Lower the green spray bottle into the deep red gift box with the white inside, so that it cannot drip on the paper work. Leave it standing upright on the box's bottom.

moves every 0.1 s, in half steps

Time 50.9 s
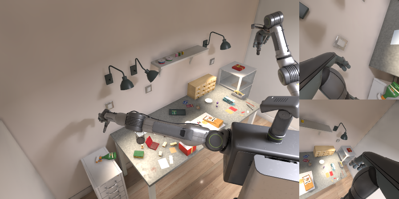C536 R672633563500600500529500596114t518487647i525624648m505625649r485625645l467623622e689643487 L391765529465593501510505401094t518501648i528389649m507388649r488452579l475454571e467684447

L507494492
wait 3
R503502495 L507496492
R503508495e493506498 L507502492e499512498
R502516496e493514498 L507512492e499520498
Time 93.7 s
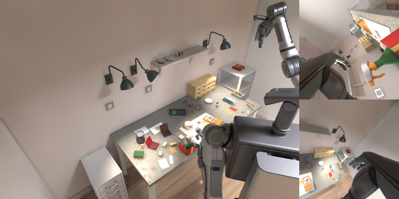C536 R672621563500600500529500596114t518487647i525624648m505625649r485625645l467623622e688628485 L564782511441487579420513442095t518501648i528388649m508388649r488452579l475454571e568780368

R502456496e506464511 L502456499e501448504
hold
hold
hold
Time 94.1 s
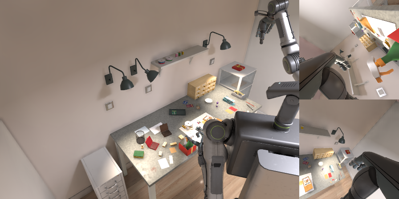C536 R672615563500600500529500596114t518487647i525624648m505625649r485625645l467623622e688624487 L565776511441488579420513442095t518501648i528388649m508388649r488452579l475453571e568774369

hold
hold
hold
L502496496
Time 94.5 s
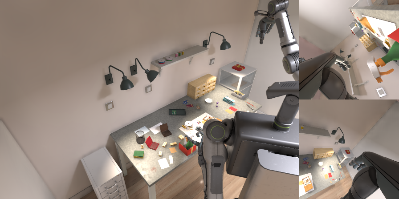C536 R672615563500600500529500596114t518487647i525624648m505625649r485625645l467623622e688624486 L564776511441487579420513442095t518501648i528388649m508388649r488452579l475454571e568774369

hold
hold
hold
hold
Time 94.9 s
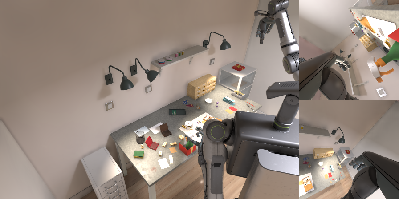C536 R672615563500600500529500596114t518487647i525624648m505625649r485625645l467623622e688624486 L565776511441487580420513442095t518501648i528388649m508388649r488452579l475454571e568774369

hold
hold
hold
hold
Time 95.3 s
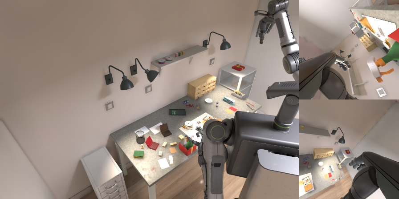C536 R672615563500600500529500596114t518487647i525624648m505625649r485625645l467623622e688624486 L565776511441487579420513442095t518501648i528388649m508388649r488452579l475454571e568774369

done
